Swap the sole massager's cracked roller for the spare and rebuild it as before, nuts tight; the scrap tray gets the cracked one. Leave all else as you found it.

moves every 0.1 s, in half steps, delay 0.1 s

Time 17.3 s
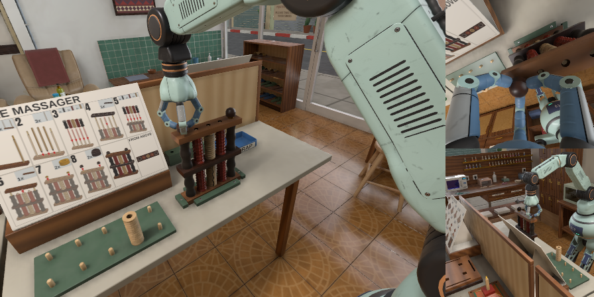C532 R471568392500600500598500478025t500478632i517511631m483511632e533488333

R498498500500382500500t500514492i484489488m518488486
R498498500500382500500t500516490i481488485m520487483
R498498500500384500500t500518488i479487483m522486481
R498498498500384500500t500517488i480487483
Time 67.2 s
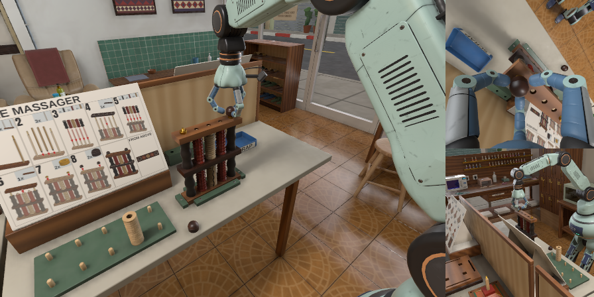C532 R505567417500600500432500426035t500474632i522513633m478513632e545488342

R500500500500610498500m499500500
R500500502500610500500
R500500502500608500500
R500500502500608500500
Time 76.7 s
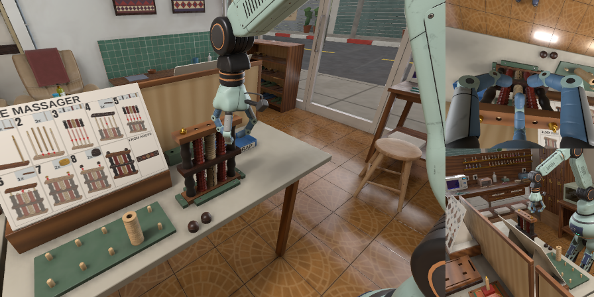C532 R506568392499600500404499474029t500478632i519511633m480511632e551476324

R495434600500518498500
R495444600502518500500
R496468583502516500500
R497490561502510500500
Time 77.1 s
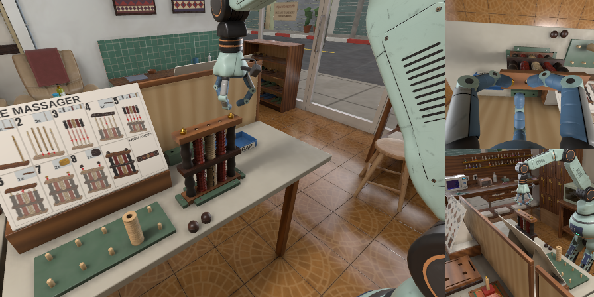C532 R505557410500600500401500485029t500477632i519511633m480511632e548482334

R497514535502506500500
R498530514
R499524504
R498508500500500500500
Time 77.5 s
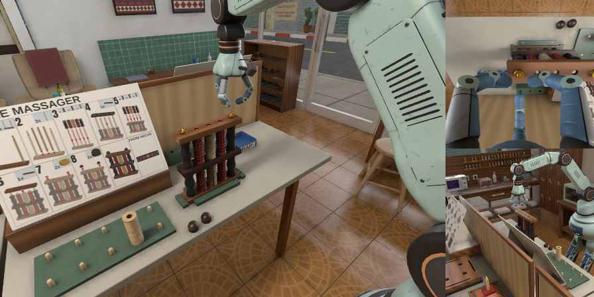C532 R505560416500600500401500489029t500477632i519511633m480511632e546487340

hold
hold
hold
R500520502
R500538502
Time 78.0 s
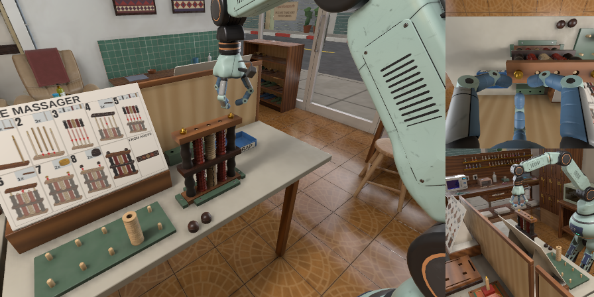C532 R504561416500600501401500489029t500477632i519511633m480511632e545487341

R500542502
R500534502
R500528500
R500522500
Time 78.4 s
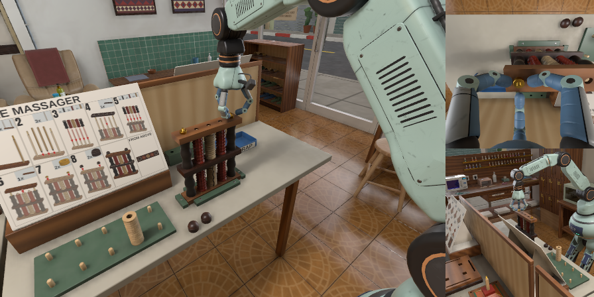C532 R504569417500600500401500489029t500477632i519511633m480511632e545489342

R500514500
R500506500
Rt500500501
Ri500501501m500500501
Rt500505501i495498501m504498501
Rt500501500i499500500m501500500
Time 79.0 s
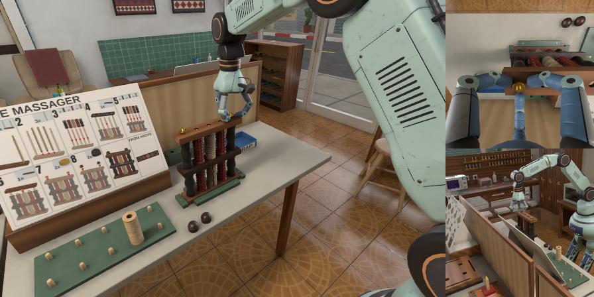C532 R504571417500600501401500489029t500478632i519511632m480511632e545489342

Rt500502499i497498499m503498499
Rt500504498i494497497m506497497
R500504500t500505498i493496497m507496497
hold
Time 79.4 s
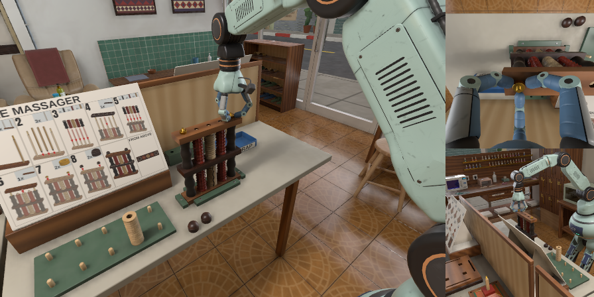C532 R504571417500600501401500489021t500481631i515509631m484509631e545489343

Rt500503499m504498498
hold
Rt500503499i496498498
R500500500
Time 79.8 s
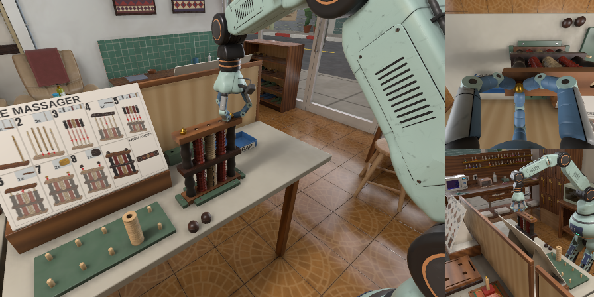C532 R505571417500600500401500489015t500484630i513508630m487508630e545489343

R500492500
R498480500
R500464500t500503499i497497498
R500454498
R501448492500494500500
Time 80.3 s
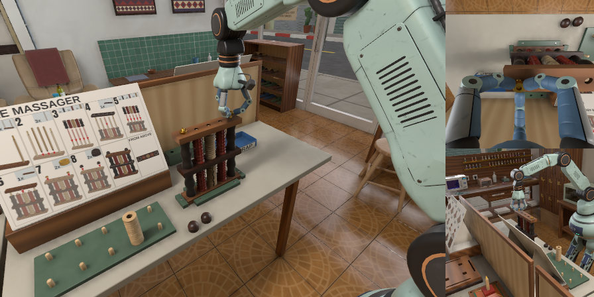C532 R504566417500600501401500489015t500484631i513508630m487508630e545488341

R501452480498488500500
R501474455498482500500
R502504431500478500500
R503534411500476500500
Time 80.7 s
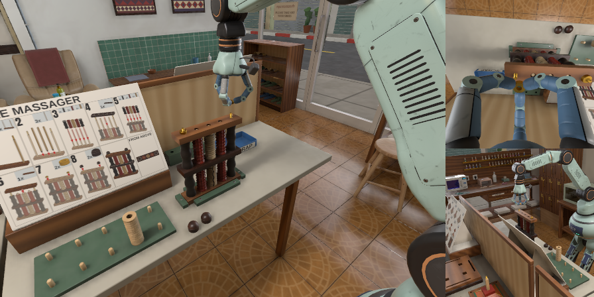C532 R505558412500600500402500481015t500484631i513507630m487508630e547484337

R499556401500478500500
R491570402498478500500
R480576410498478500500
R470584424498480500500
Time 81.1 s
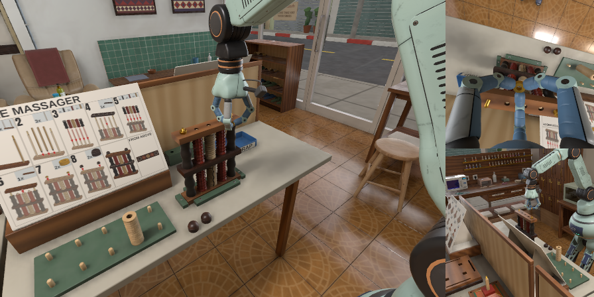C532 R503571389500600500407500463015t500484631i513507630m487508630e550476323

R464592439500480500500
R469604456500480500500
R477612469498482500500
R485616482498480500500
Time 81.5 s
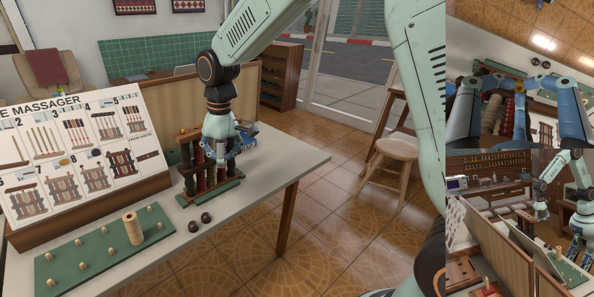C532 R497589378500600500413500450015t500484631i513507630m487508630e545478325

R490620489500476500500
R497614492500476502500i496498498m503497499
R499602496500480502500
R500580500500488502500
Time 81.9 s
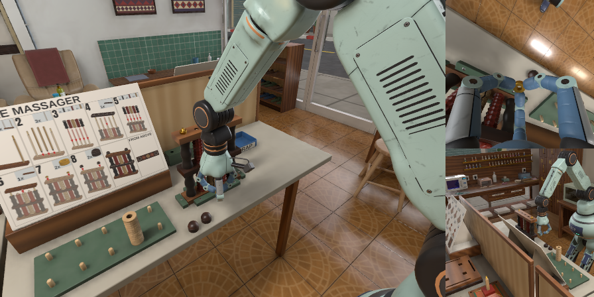C532 R495615375501600499423500437015t500484631i513507630m487508630e535488334

R500558500
R502528500
R502508500
R500500500
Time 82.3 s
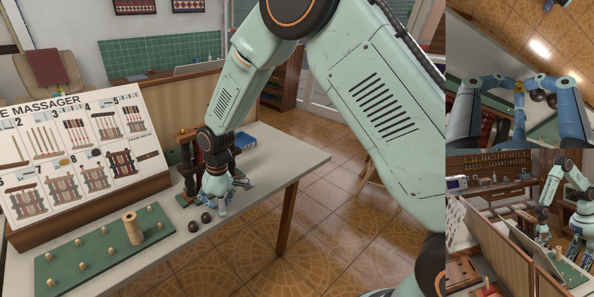C532 R495628375500600499426499433015t500484631i512508631m486507631e530495339

hold
hold
R500510502502500500500
R503520504
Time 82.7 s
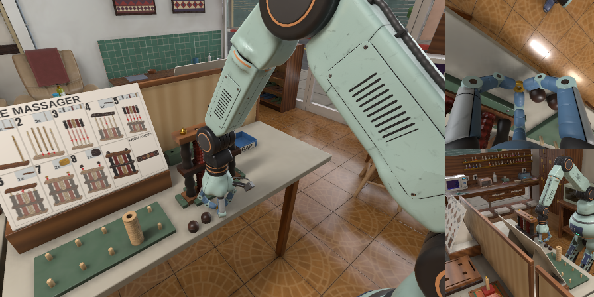C532 R495629375500600500426500433015t500484631i512508631m486507631e529495340

R502522502
R500516500i498498498m503499498
R500508500t500501499i499499499m501499499
Rt500499500i501501500m499500500
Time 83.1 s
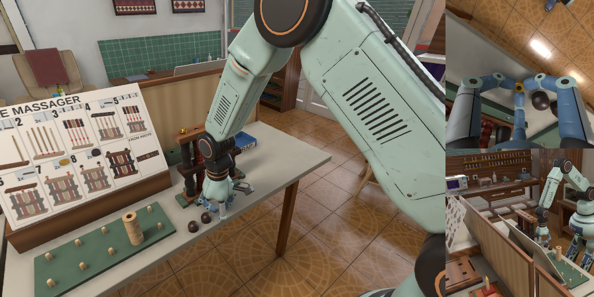C532 R495632375500600500426500433015t500484631i513508631m486508631e528497341

R500502500t500497500i503502500m497501500
Rt500495500i504502500m496502500
hold
hold
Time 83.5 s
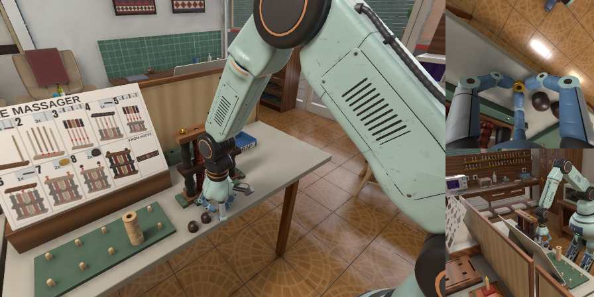C532 R495633375500600500426500433023t500480631i516510631m483509631e528498341

hold
Ri502501501m499501501
Rt500499501
Ri502501501m499501501
Rm498502501
R500500500
R500496500
R500476500t500500501m499501501
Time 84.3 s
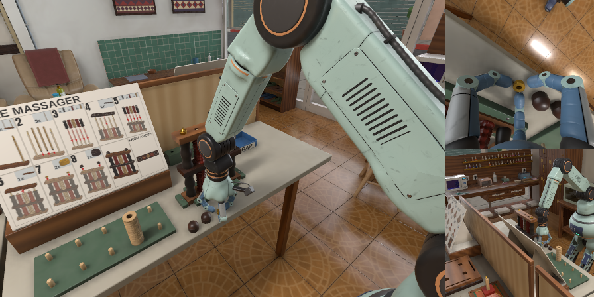C532 R495632375500600500426500433029t500477632i519511632m481511632e528498341

R500452500m500500501
R498424500500508500500
R498406500500516498500i500500501
R496392501500520498500
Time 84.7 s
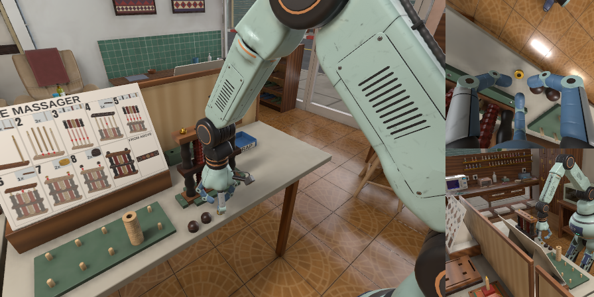C532 R495617375500600500422500437029t500477633i519511632m480511633e534489335

R496386501500524500500
R494384501500522500500
R490384501498520498500
R482386503498518498500
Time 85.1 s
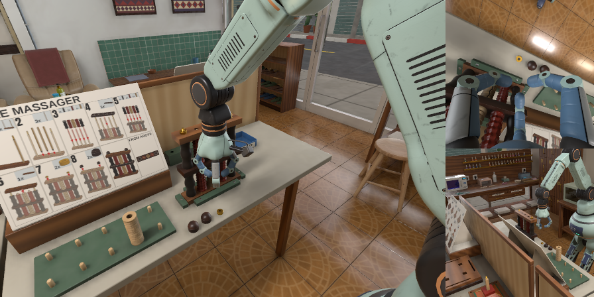C532 R494595375500600501414500449029t500477633i519511633m480511633e541481327

R475388506500518500500
R464392516500518500500
R453398525500520498500
R441406539498522498500
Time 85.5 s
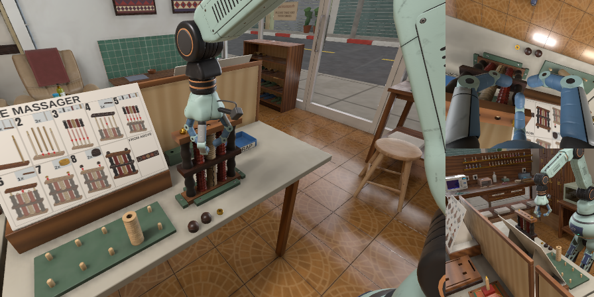C532 R486567378500600501407501464029t500477633i519511633m480511633e545477321

R437418550498522500500
R439436552500522500500
R446458547500522500500
R457492537500520500500
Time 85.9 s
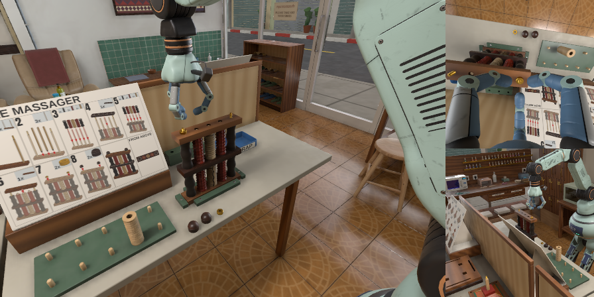C532 R476554387501600500403501478029t500477633i519511633m480511633e539482327

R470522527500516500500
R484540515502510500500
R495544505502506502500
R500530500
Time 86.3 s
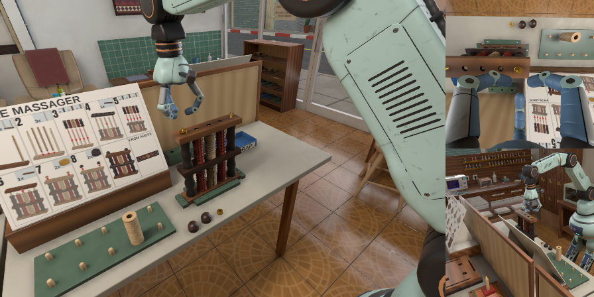C532 R470558392501600500401501488029t500477633i519511633m480511633e532489332

hold
R500500500500500500500
hold
hold
R502520500
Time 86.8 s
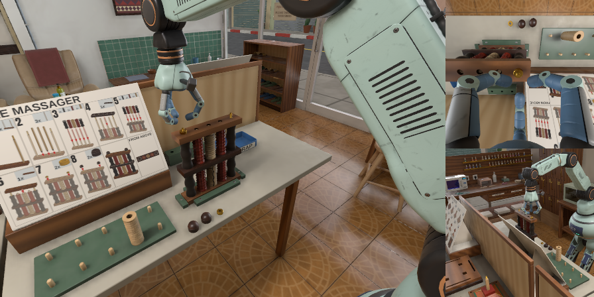C532 R470561392501600500401501489029t500477633i519511633m480511633e532489333

R506538499
R506540499
R502532500
R500526500500500502500
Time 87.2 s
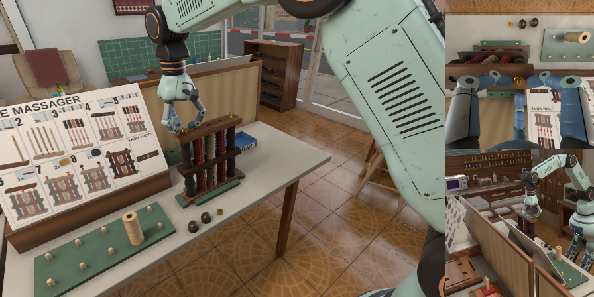C532 R471567392501600500401501489029t500477633i519511633m480511633e532489333

R500524500
R502514500
Ri501500500
hold
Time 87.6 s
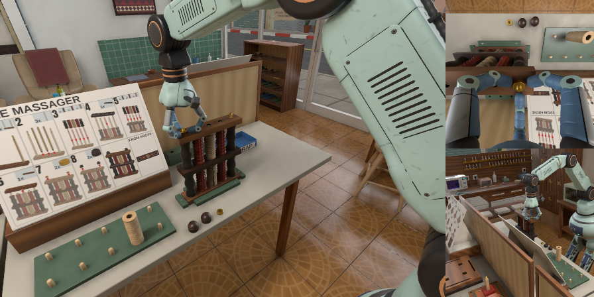C532 R471571392499600500401500489028t500478632i519511632m481511632e532489333

hold
Rt500510500i492495500m509495500
Rt500502499i498498499m502498499
Rt500503498i495497497m505497497
Rt500504498i494496496m506496496
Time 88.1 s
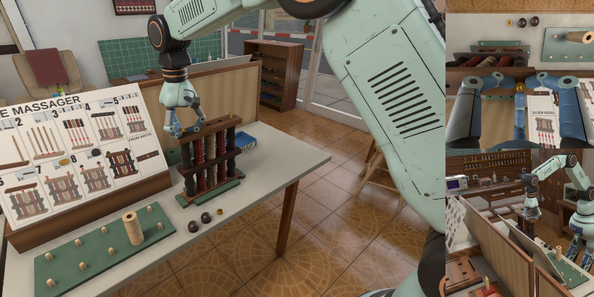C532 R471571392500600500401500489019t500483631i515509631m485509631e532489333

Rt500504499
hold
hold
R498492500m504498498
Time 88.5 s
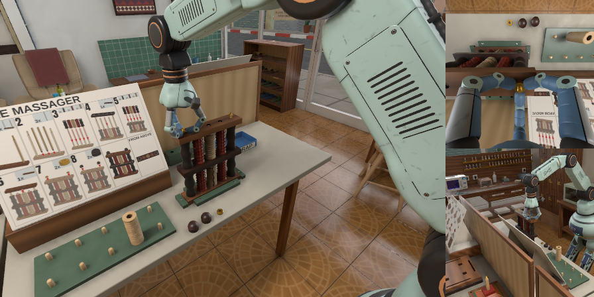C532 R471571392500600500401500489015t500484631i513507630m487507630e532489333

R498482500
R500466500
R502454498500504500500
R505448495500516500500
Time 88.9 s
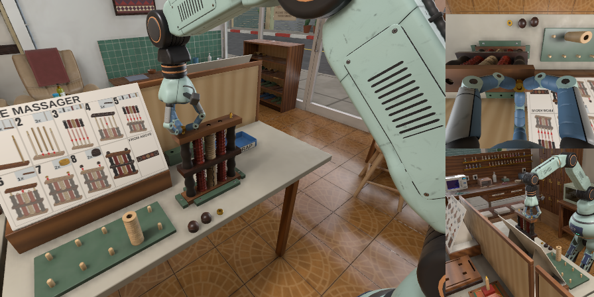C532 R471567392500600500401500489015t500484631i513507631m487508630e533489333

R515450492500528500500
R534474481500540498500
R552502470500548498500
R567534462500552500500
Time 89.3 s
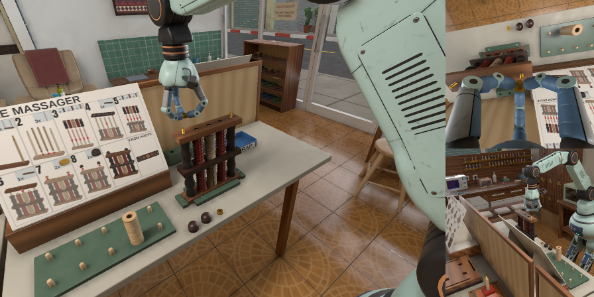C532 R476559388500600500401500513015t500484631i513507631m487508630e539482328

R579556458500552500500
R581574463498552500500
R575582475498550500500
R563592490500546498500
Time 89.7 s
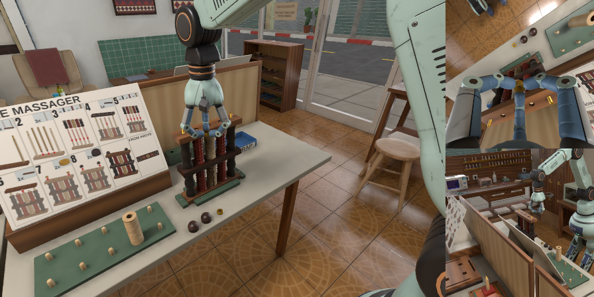C532 R491569381499600500411499546015t500484631i513507631m487508630e546477322

R549600503500542498500
R531608505500542498500
R519612505500544498500
R512614502502550500500
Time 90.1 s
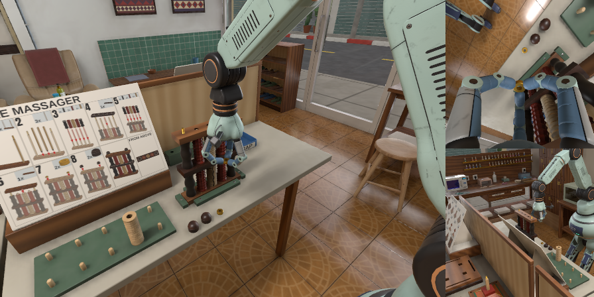C532 R502591380500600499431500573015t500484631i513507631m487508630e546479326

R510616500502556500500
R506608499502554500500t500504498
R502598500500544500500
R500576500500526500500
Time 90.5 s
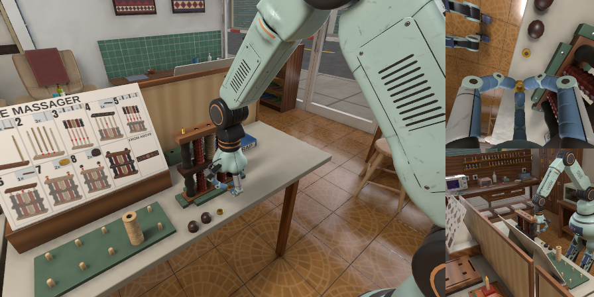C532 R504618381501600499468501595015t500484631i513507631m487508630e536491339

R500552500
R500526498
hold
R500500500
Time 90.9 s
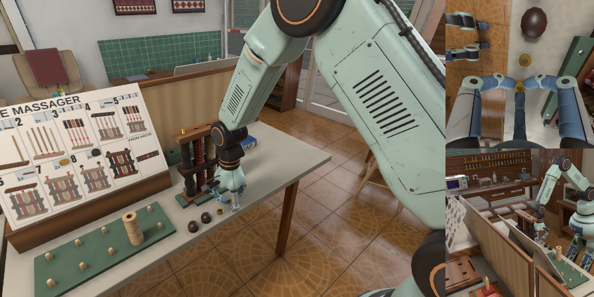C532 R504628381501600499476501597015t500484631i514507631m487508630e534495342

hold
hold
R500510502502500502500
R502520502
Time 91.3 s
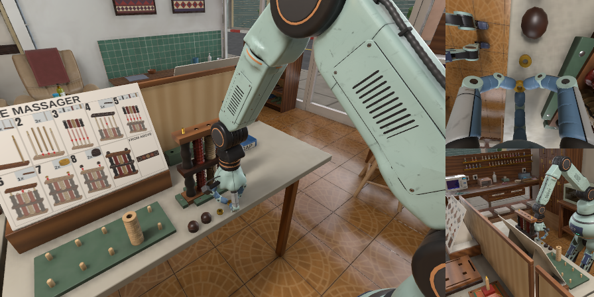C532 R503628381500600500475500597015t500484631i514507631m487508630e534495342

R502520500
R500516500t500503498i497498498m502498499
R500510500t500501500i499499500m501499500
Rt500499500i501501500m499501500
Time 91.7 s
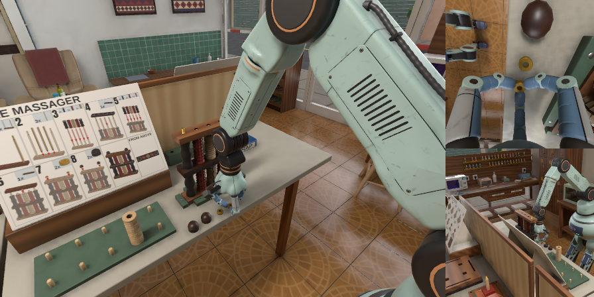C532 R504632381500600500475500597015t500484631i514508631m487508631e533497344

R500500500t500496500i503502500m497502500
Rt500495500i504502500m496502500
Rm497502500
hold
